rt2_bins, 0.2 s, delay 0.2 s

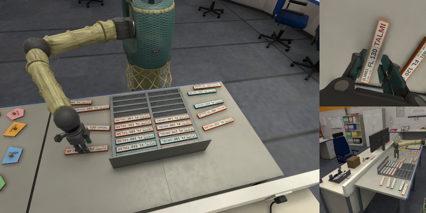R 796 -498 51, 0 0 -100, -99 12 0, 41. Base. Camera 1237 -272 817, -61 20 -77, 25 97 5

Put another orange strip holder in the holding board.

0 128 128 121 128 128 128 163 128 128 128
